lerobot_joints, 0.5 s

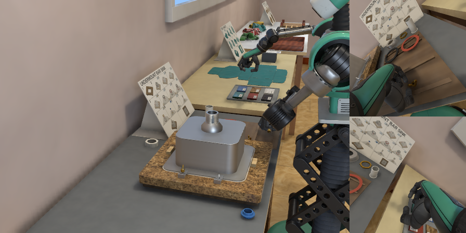R joints 76 104 -80 122 71 -48 33, 416 -430 983, 1 1 -100, 100 -10 0, 13, tips 17 27 107, 17 67 108, 6 43 74, -10 40 66, -21 39 59. L joints 44 -6 -99 94 4 -105 107, 262 -157 777, 0 0 -100, -98 -18 0, 7, tips 17 -31 107, 18 -63 108, 6 -43 74, -10 -40 66, -22 -39 60. Torso joints 289. Base. Camera 144 1618 1513, 29 -89 -36, -95 -31 0
{"right_j1.pos": 76.4, "right_j2.pos": 104.3, "right_j3.pos": -80.0, "right_j4.pos": 122.5, "right_j5.pos": 70.6, "right_j6.pos": -47.9, "right_j7.pos": 33.0, "right_grip.pos": 14, "right_thumb_x.pos": 17.4, "right_thumb_y.pos": 26.9, "right_thumb_z.pos": 106.6, "right_index_x.pos": 17.3, "right_index_y.pos": 67.0, "right_index_z.pos": 107.5, "right_middle_x.pos": 6.5, "right_middle_y.pos": 43.1, "right_middle_z.pos": 74.2, "right_ring_x.pos": -9.9, "right_ring_y.pos": 40.2, "right_ring_z.pos": 65.9, "right_little_x.pos": -21.2, "right_little_y.pos": 38.9, "right_little_z.pos": 59.2, "left_j1.pos": 43.7, "left_j2.pos": -5.6, "left_j3.pos": -98.7, "left_j4.pos": 94.0, "left_j5.pos": 4.5, "left_j6.pos": -105.3, "left_j7.pos": 107.5, "left_grip.pos": 7, "left_thumb_x.pos": 17.3, "left_thumb_y.pos": -31.1, "left_thumb_z.pos": 106.7, "left_index_x.pos": 17.9, "left_index_y.pos": -63.2, "left_index_z.pos": 107.8, "left_middle_x.pos": 6.3, "left_middle_y.pos": -43.5, "left_middle_z.pos": 74.2, "left_ring_x.pos": -9.9, "left_ring_y.pos": -40.5, "left_ring_z.pos": 66.2, "left_little_x.pos": -21.5, "left_little_y.pos": -38.7, "left_little_z.pos": 59.7, "t1.pos": 288.8, "forward.pos": 0.0, "left.pos": 0.0, "turn_left.pos": 0.0}

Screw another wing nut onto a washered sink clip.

{"right_j1.pos": 76.4, "right_j2.pos": 104.3, "right_j3.pos": -80.1, "right_j4.pos": 122.4, "right_j5.pos": 70.5, "right_j6.pos": -47.8, "right_j7.pos": 33.0, "right_grip.pos": 14, "right_thumb_x.pos": 17.4, "right_thumb_y.pos": 26.8, "right_thumb_z.pos": 106.6, "right_index_x.pos": 17.1, "right_index_y.pos": 66.8, "right_index_z.pos": 107.5, "right_middle_x.pos": 6.5, "right_middle_y.pos": 43.2, "right_middle_z.pos": 74.3, "right_ring_x.pos": -9.9, "right_ring_y.pos": 40.2, "right_ring_z.pos": 66.1, "right_little_x.pos": -20.9, "right_little_y.pos": 39.0, "right_little_z.pos": 59.2, "left_j1.pos": 41.8, "left_j2.pos": -5.5, "left_j3.pos": -98.0, "left_j4.pos": 93.0, "left_j5.pos": 2.3, "left_j6.pos": -104.4, "left_j7.pos": 106.5, "left_grip.pos": 7, "left_thumb_x.pos": 17.3, "left_thumb_y.pos": -31.0, "left_thumb_z.pos": 106.8, "left_index_x.pos": 17.8, "left_index_y.pos": -62.9, "left_index_z.pos": 108.5, "left_middle_x.pos": 6.2, "left_middle_y.pos": -43.6, "left_middle_z.pos": 74.4, "left_ring_x.pos": -9.9, "left_ring_y.pos": -40.4, "left_ring_z.pos": 66.8, "left_little_x.pos": -21.3, "left_little_y.pos": -39.1, "left_little_z.pos": 60.3, "t1.pos": 289.5, "forward.pos": 0.0, "left.pos": 0.0, "turn_left.pos": 0.0}
